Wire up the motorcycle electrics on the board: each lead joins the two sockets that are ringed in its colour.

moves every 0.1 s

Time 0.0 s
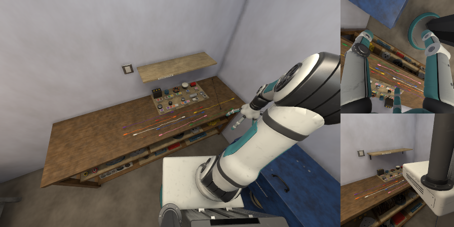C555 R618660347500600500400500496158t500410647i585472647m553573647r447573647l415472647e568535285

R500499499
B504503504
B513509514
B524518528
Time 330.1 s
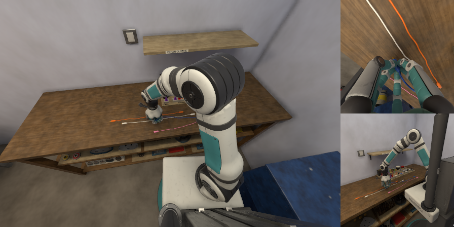C555 R477669353503600501598497518012t500487644i512497649m509511648r491512647l488498649e523539292

R500489499t500506496i485504491m495493494r507490493l515504491
R500487499t500515491i477507484m491486488r512483487l524507484
R501486499t500518488i471509479m487481484r515480483l530509478
R501485499t500514491r513481485
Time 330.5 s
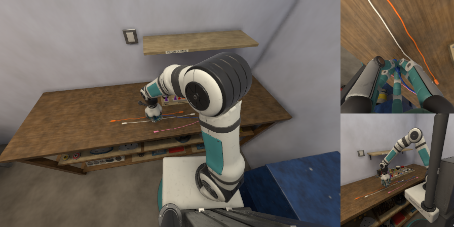C555 R476664353503600501598497518008t500488644i510497648m507509646r493510645l489498648e524537290

R501486499l529508479
R501491499i471508479r512481485
Rr511481485
Rm488483486
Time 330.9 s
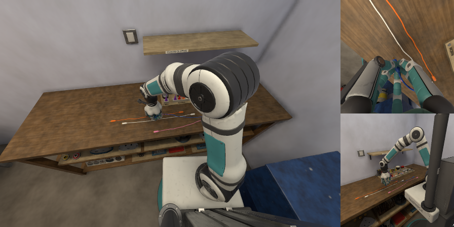C555 R476661353503600501598497518007t500488643i510497648m507509646r493510645l489498648e526536288

hold
R501497500t500512493i472507480m489484488r510482487l528507480
R503487500501499501500t500511494i474507482m490486489r509483489l526506482
R508477502502498503500t500510494i475506483m491487490r507484490l525506483
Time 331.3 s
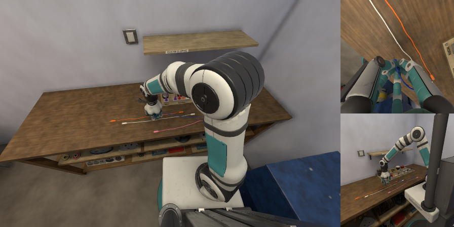C555 R477659353502600501598497518007t500488644i510497648m507509646r493510645l489498648e527536287

R522477509503497504500i476506484m492488491r507485491l524506484
R537483517503496503500t500509494i477505485m492489492r506486491
R546490522503495503500m493489493l523506485
R548494523503493503500i478505486m493490493r505486492
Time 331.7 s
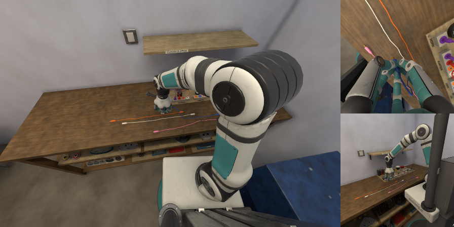C555 R492651361496600506597503525008t500488643i510496648m507509646r493509646l489498648e535533283

R548497523504491502500r505487492
R549497523505489501500l522505485
R549498523506487501500m494490493
R549498523507485500500m494491494
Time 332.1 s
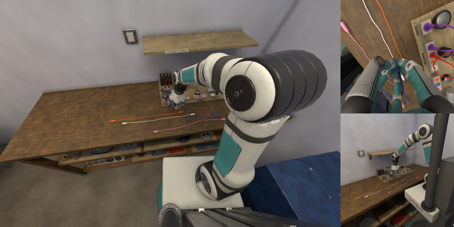C555 R513650372491599512591503542008t500488643i510497649m507509646r493509646l489497648e541532283

R548497523508484499500t500506497i479507486m490487490r510487491l521506487
R547497523508484498500
R545497522508484497500
R544497521509483496500
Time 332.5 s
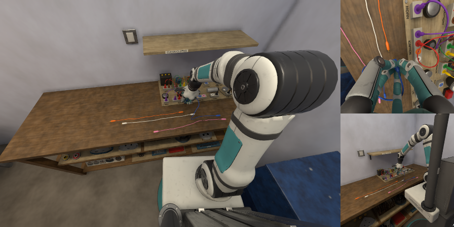C555 R530650381490597520580496560008t500487644i510497649m507509646r493509646l489497648e545532284

R542497519509483495500
R541497519508484495500
R541497519508484494500
R541497520509484493500
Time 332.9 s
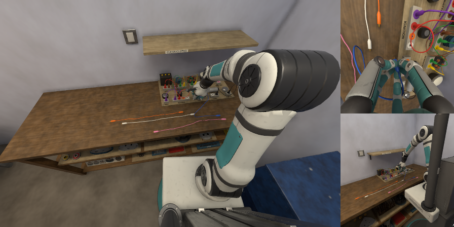C555 R550648392491595531560481578008t500487644i510496649m507509646r493509646l489497648e549533287

R539498520508484492500
R537498522508485491500
R534499527508485491500
R531500530507485491500
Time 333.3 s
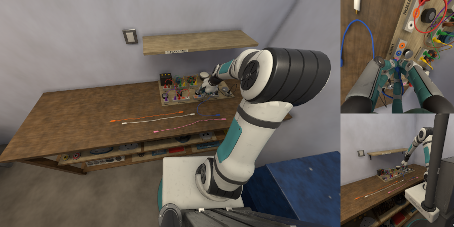C555 R565648404494592540537465586008t500487644i510496649m507509646r493509646l489497648e553535293

R526502534507485490500
R522502537507485490500
R519503541507485490500
R518504544507486491500
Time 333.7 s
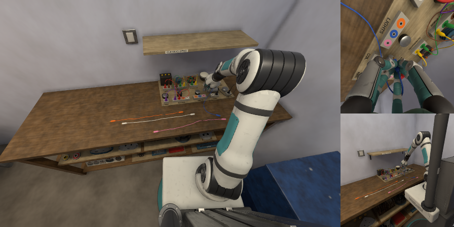C555 R574650421497588547511453588008t500487644i510496649m507509646r493509646l489497648e557541304

R518505546507489492500
R518505548506492494500
R516507548504496496500
R513510546
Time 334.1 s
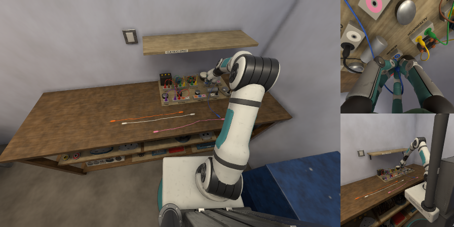C555 R581653442498585552499448585008t500487644i510496649m507509646r493509646l489497648e561552318

R509513539
R505515531
R501514524
R500512517
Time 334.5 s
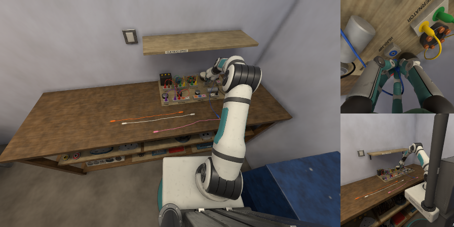C555 R583659454498585552499448585008t500487644i510496649m507509646r493509646l489497648e563565329

R500506509
hold
R499499499
hold
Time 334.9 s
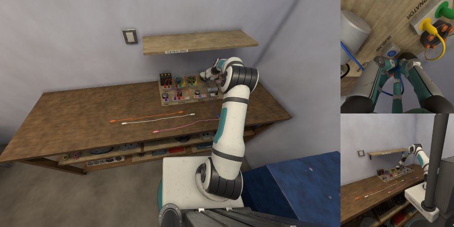C555 R583661456499585553499447585008t500487644i510496649m507509646r493509646l489497648e563568331

hold
hold
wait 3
R499501499498500500500t500512493i472509480m487482485r513482485l528508480
R499504499496500499500i471510479m486481484r514481484l529508479
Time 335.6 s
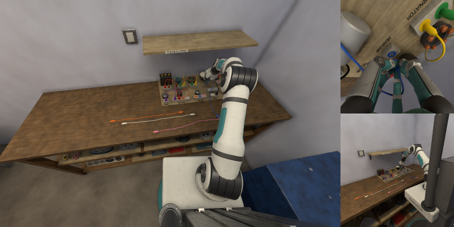C555 R582661456499585552499448585007t500487644i510496649m507509646r493509646l489497648e563568332

R500505499496500499500t500513492i471510478m486481483
R501503499l529508478
R501503498
R500503498
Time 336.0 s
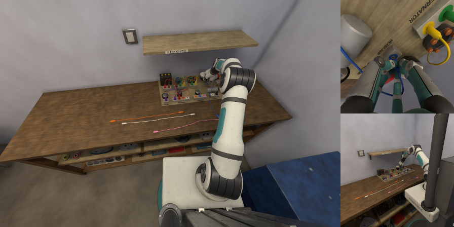C555 R583664456499587549499451587007t500488644i510497649m507508646r494509645l489498648e563570333

R500503499
R500503499
R500504499
R500504499
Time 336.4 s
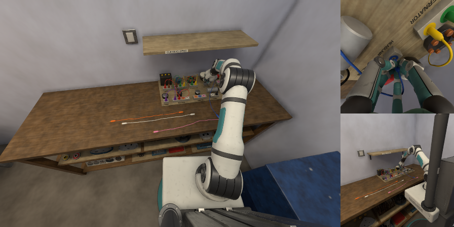C555 R583665456499587549499451587007t500488644i510497648m507508646r494509645l489498648e563570333

R500503499
hold
hold
R500505499t500519487i462512466m480474473r519473473l538510467
R500506500t500521485i459513462m478472469r520471470l540511463
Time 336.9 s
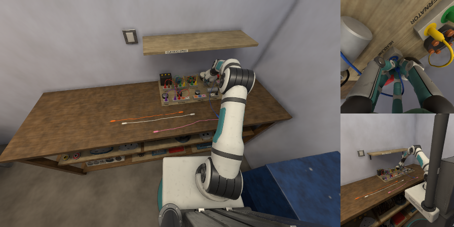C555 R583665456500587549499451587007t500488643i510497648m507508646r494509645l489498648e563571334

R500507500t500521484i459513461m478471468r521471469l541511462
R500509500t500521485
R500509501
R500509501
